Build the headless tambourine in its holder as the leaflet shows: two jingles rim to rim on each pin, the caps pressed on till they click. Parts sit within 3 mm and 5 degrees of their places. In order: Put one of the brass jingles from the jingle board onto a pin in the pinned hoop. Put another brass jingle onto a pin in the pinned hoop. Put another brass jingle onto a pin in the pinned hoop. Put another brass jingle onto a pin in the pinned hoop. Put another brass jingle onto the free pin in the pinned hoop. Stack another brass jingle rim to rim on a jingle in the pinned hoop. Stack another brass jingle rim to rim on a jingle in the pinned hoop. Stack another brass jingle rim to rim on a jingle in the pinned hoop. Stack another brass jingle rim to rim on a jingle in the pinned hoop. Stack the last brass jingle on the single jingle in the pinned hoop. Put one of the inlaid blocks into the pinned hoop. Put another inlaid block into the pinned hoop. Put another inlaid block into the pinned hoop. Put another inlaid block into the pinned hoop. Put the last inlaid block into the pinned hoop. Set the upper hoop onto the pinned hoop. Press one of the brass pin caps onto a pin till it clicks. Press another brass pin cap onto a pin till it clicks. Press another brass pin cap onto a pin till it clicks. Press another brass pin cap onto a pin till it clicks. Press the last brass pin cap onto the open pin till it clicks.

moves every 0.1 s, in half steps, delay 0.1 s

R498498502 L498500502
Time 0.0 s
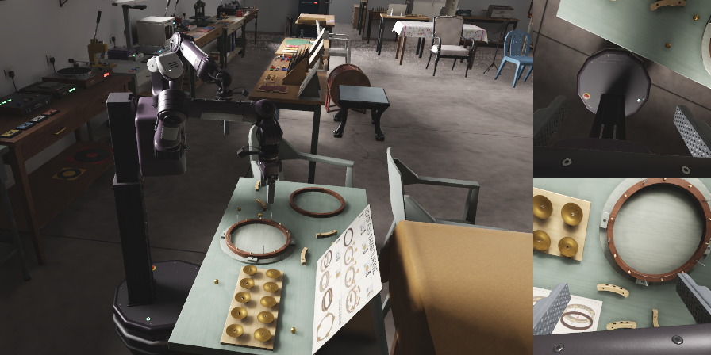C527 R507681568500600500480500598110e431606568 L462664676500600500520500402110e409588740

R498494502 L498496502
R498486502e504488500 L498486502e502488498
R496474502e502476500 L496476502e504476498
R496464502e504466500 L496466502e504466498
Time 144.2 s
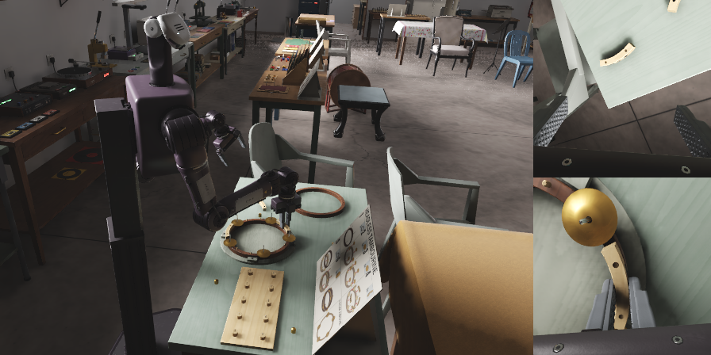C527 R527737604500600499588500547013e462686541 L473699687538588529442547433110e387685619

R498502498
hold
hold
R498498496500500500515
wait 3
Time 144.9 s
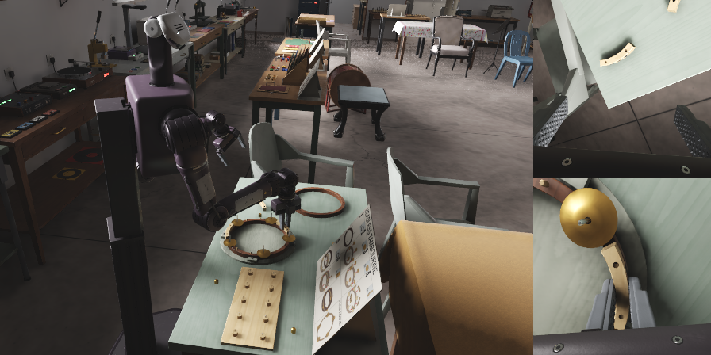C527 R527738604500600500588500547013e461686541 L473699687538588529442547433110e387685619

R500498498
hold
hold
hold
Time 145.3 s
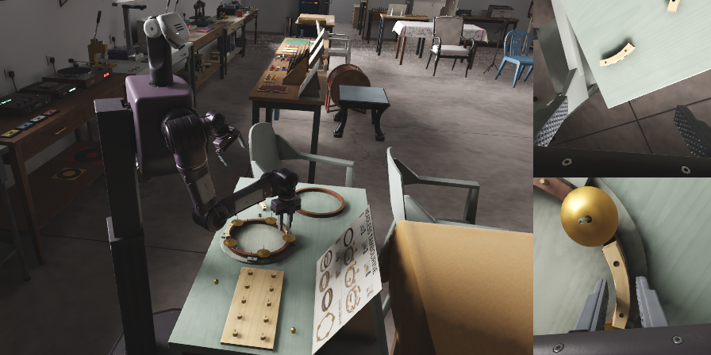C527 R527738603500600499588500547028e461686541 L473699687538588529442547433110e387685619

hold
R498480498
R500460498500500500510
R511442491500502500500
R525434481500504500500e516496507
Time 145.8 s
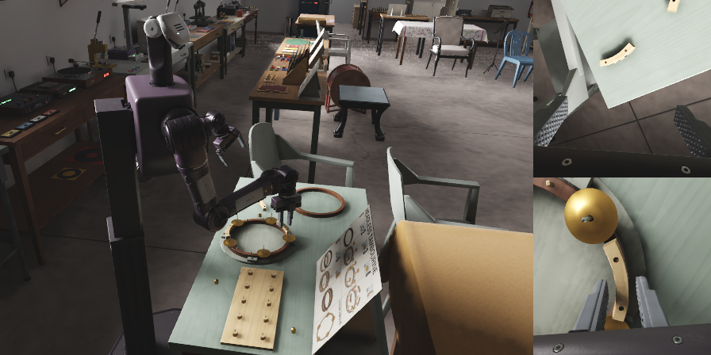C527 R527734603500600499588500547028e462686541 L473699687538588529442547433110e387685619

R548444470500508500500e523492511
R568462460500512500500
R579480450500514502500
R583490448502516500500
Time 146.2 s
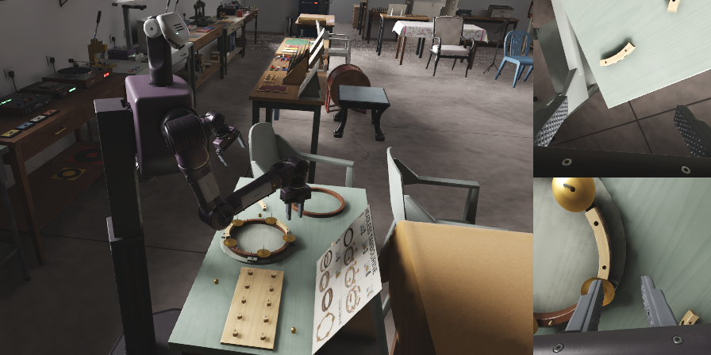C527 R537722597501600499591500542038e467685542 L473699687538588529442547433110e387685619

R585498448502516500500
R583502450500514500500
R581508450498514498500
R579516452500514498500
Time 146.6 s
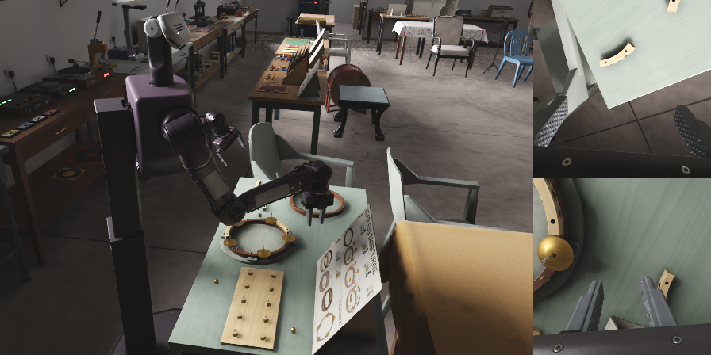C527 R556722586499600500595501531038e477681544 L473699687538588529442547433110e387685619

R568528456500512498500
R558540465500510498500
R535542478500506498500
R515534489
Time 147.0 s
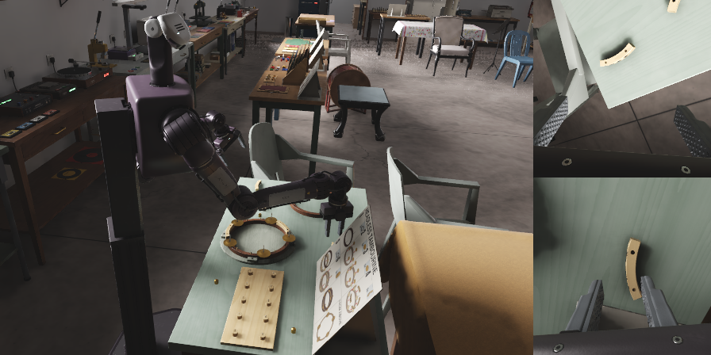C527 R572728576500600500598500522038e487675545 L474699687538588530442547433110e387685619

R502518496500502498500
hold
R496500500500500500500
hold
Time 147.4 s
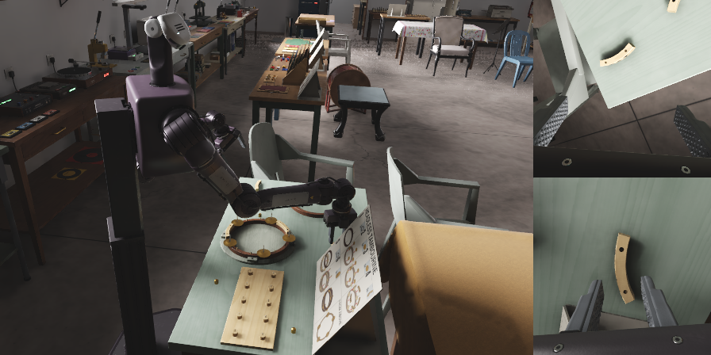C527 R574733575500600500598500520038e488674545 L473699687538588530442547433110e387685619

R498500500
R498512500
R496524500
R496534498
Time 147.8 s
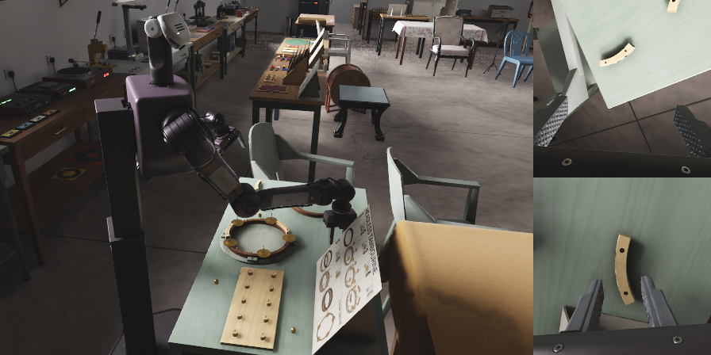C527 R574734575500600500598500520038e488674545 L473699687538588529442547433110e387685619

R496540498
R498534500
R498524500
R498512500
